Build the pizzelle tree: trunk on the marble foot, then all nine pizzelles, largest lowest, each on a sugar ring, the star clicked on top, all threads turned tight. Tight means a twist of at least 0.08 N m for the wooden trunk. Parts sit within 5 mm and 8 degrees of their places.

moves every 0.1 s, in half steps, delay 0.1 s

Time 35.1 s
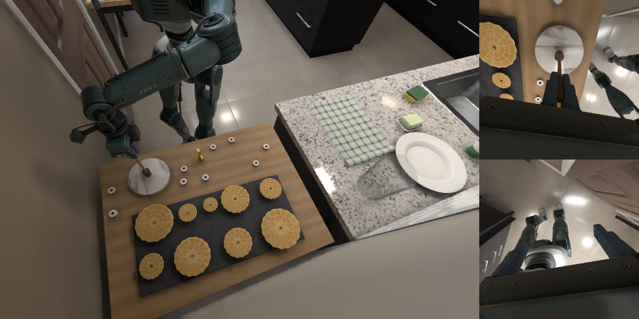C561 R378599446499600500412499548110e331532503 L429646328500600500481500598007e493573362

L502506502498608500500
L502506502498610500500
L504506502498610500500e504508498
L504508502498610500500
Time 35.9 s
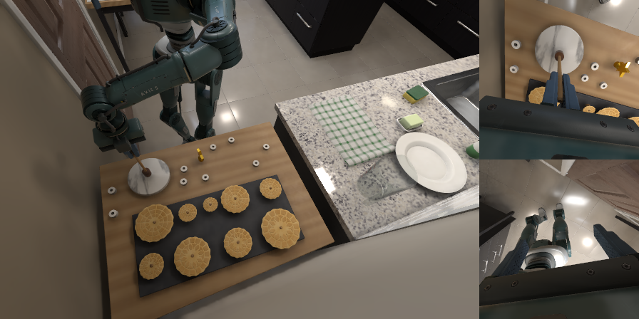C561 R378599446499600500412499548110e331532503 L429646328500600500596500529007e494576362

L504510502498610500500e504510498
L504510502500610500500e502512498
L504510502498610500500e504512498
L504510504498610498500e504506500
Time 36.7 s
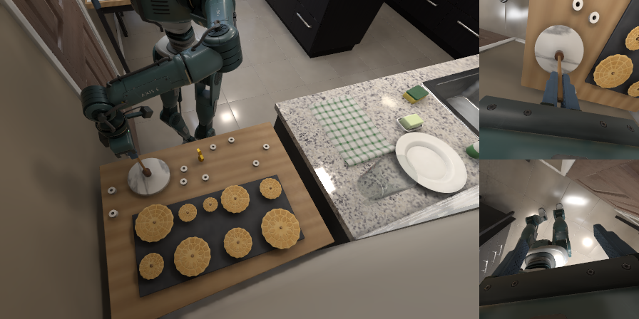C561 R378599446499600500412499548110e331532503 L429646328500600500530500405007e495578362

L506510501500610498500e504508500
L506510501500610498500e504506500
L506510501500610500500
L506510499500610500500
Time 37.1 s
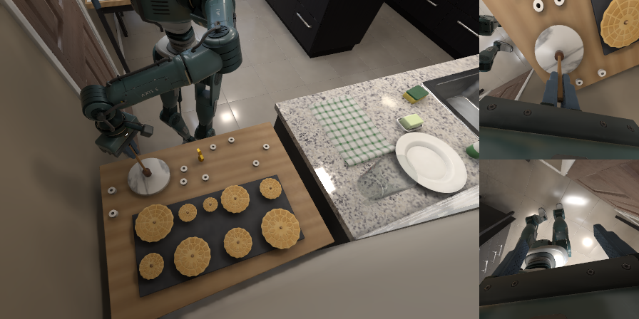C561 R378599446499600500412499548110e331532503 L428646328500600499454499411007e495579361

L506510499500608500500
L506510499500608500500e506504501
L506510499500610500500e504500500
L506510497500610500500
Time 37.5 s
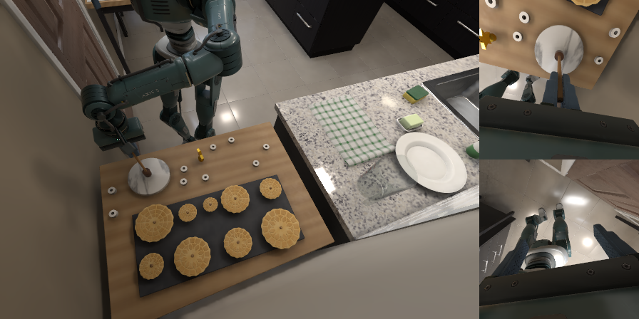C561 R378599446499600500412499548110e331532503 L428646328500600499405500470007e495580361

L506510497500608500500
L506508497500608500500
L506508499500610500500e500506498
L506508499500602500500e504502500
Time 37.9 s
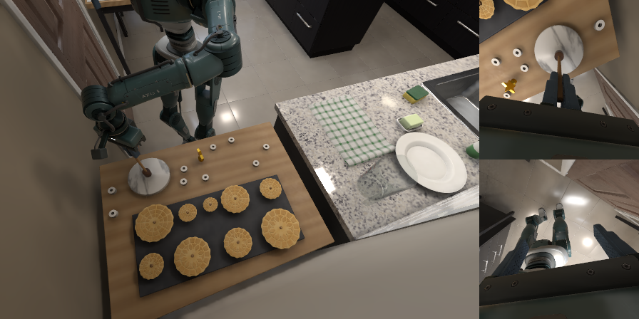C561 R378599446499600500412499548110e331532503 L429646328500600499411501546007e495581361

L504508498500566500500
L504508498
hold
hold
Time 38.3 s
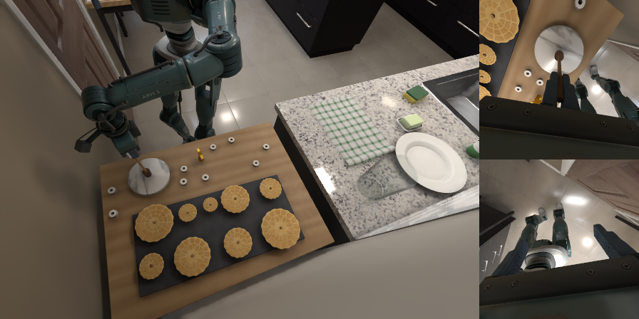C561 R378599446499600500412499548110e332533503 L429646328500600499442501582007e495581361

L504508500502502500511
hold
L504508498500500500500
hold
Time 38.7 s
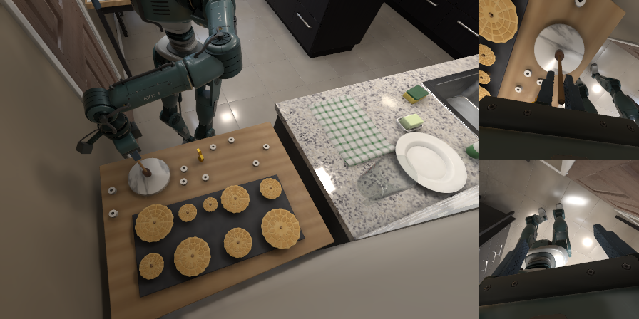C561 R378599446499600500412499548110e331533503 L429647328501600500443500582018e495582361

L500498500500492500500
L500498500500456500500
L500500500500418500500
L500500500502396500500e498496500
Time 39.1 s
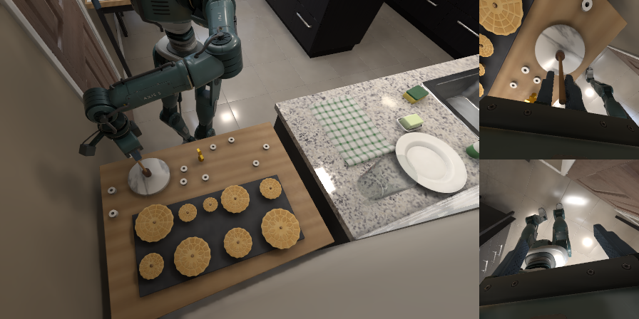C561 R378599446499600500412499548110e331533503 L429647328501600500427501569018e496582361

L498500500502392500500
L498498500500392500500e498494500
L500500500500390500500
L500500500502390500500e502490502
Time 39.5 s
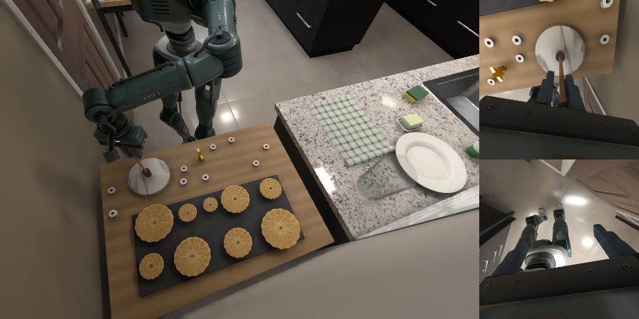C561 R378599446499600500412499548110e331532503 L429647328501600500400501499018e495581361

L500502500502390500500
L500500500500392500500
L500500500500392500500
L500500500502390500500e502494502
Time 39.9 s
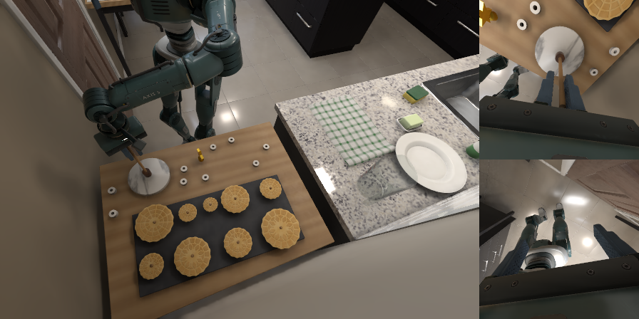C561 R378599446499600500412499548110e331532503 L429647328500600500430500428018e495580361

L500500500502390500500
L500498500502392500500
L500500500502392500500e498494500
L502502500502392500500
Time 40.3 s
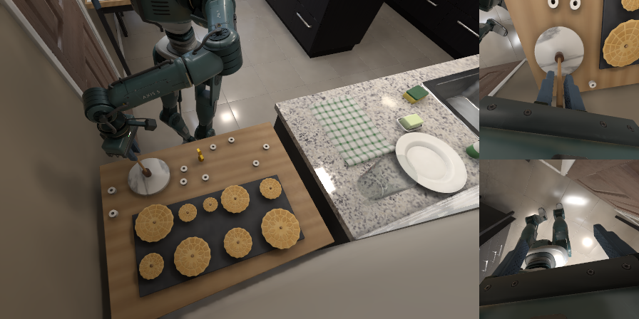C561 R378599446499600500412499548110e332533503 L429647328500600500502500400018e495580361

L500500500500392500500
L500500500500392500500e502492502
L500500500502392500500
L500500500502390500500
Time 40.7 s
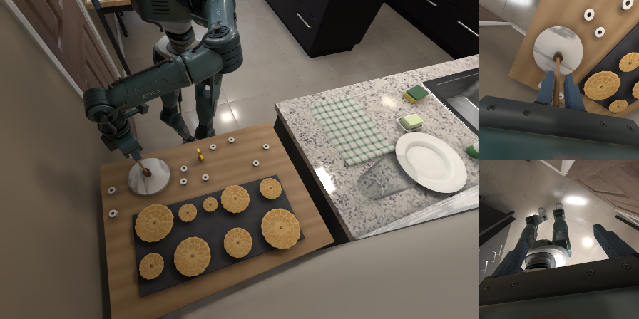C561 R378599446499600500413499548110e331532503 L429647328500600500571499430018e495578361

L500500500502390500500e496494500
L500500500500392500500
L498498500500392500500
L500500500502392502500e496490500
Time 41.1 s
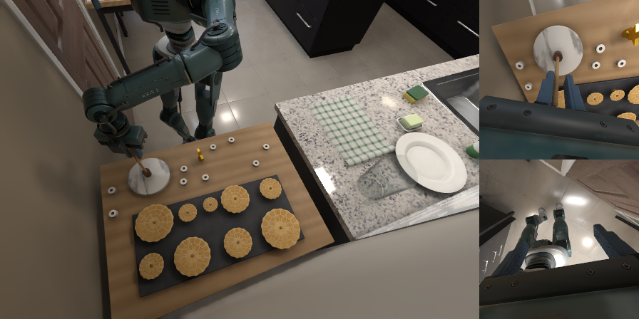C561 R378599446499600500412499548110e331532503 L429647328501600500600499501018e494577362

L500500500502390502500
L500500500500390500500
L500500500502392500500
L500500500502392500500e498490502
